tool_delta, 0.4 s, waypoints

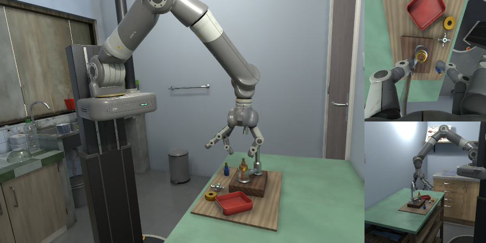R 206 298 836, -7 100 3, -92 -8 40, 52, tips 0 -39 176, 30 125 157, 0 37 178, -30 122 160. Base. Camera 473, -1 20 98, 100 8 0

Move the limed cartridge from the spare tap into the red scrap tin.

R491491501499500505499t500500500i500500500m500499500r500504497 B500500500
